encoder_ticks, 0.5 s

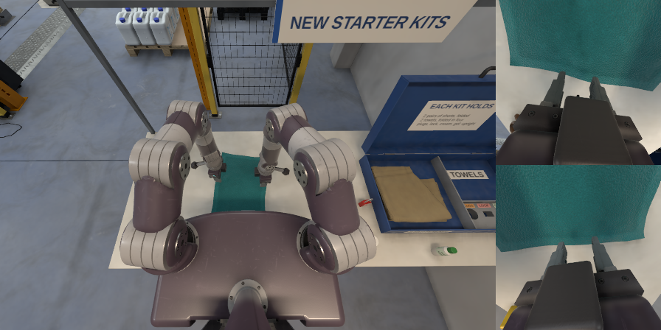R joints -19 55 41 80 -79 -1 5, 395 -72 861, 6 3 -100, 100 4 6, 50. L joints -7 58 37 81 -144 -2 55, 421 141 860, 6 -3 -100, -99 10 -6, 49. Torso joints 889. Base. Head 0 62. Camera 8 1 1745, 47 0 -88, 0 -100 0
1834,2676,2509,2963,1152,2042,2109,50,1968,2704,2466,2965,415,2027,2670,49,889,0,0,2048,2047,2754

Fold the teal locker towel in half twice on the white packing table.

1807,2687,2525,2950,1216,2051,2165,50,1952,2692,2522,2935,431,2050,2667,49,889,0,0,2048,2047,2754
